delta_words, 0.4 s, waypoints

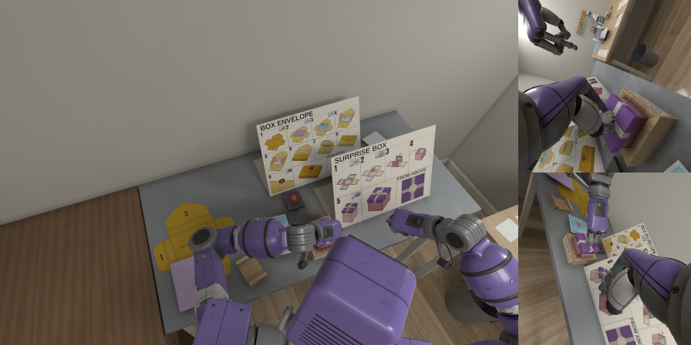R 418 874 385, 16 96 25, -85 1 52, 0, tips 21 44 80, 18 48 125, 6 43 75, -10 40 66. L 224 965 422, 3 86 50, -99 8 -8, 16, tips 16 -22 125, 15 -62 126, 6 -44 65, -10 -42 58. Base. Camera 1080, 0 83 56, 100 0 0

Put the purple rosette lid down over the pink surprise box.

Rt501501501i499500500m500500500r500500500 L right 3 down 2 away 6 tipnear 1 tipleft 1 close 15t501492499i501508498m500500500r500500500
